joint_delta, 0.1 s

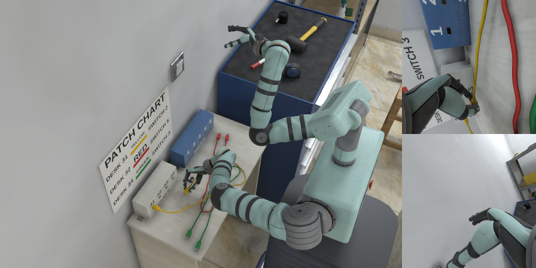R joints 80 -15 37 124 -3 -108 88, 537 -268 1363, 93 31 -21, 32 -95 3, 81, tips 13 -10 103, 18 89 104, 3 90 105. L joints 74 6 -92 59 64 -117 100, 539 61 838, 4 76 -65, -100 6 0, 4, tips 13 -27 104, 13 -50 105, 6 -37 54. Torso joints 286. Camera 8 892 2310, 32 -57 -76, -88 -48 -1

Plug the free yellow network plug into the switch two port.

R500500500500500500500500t500500500i500500500m500500500 L517530488589471521467496t501490497i502510496m500500500
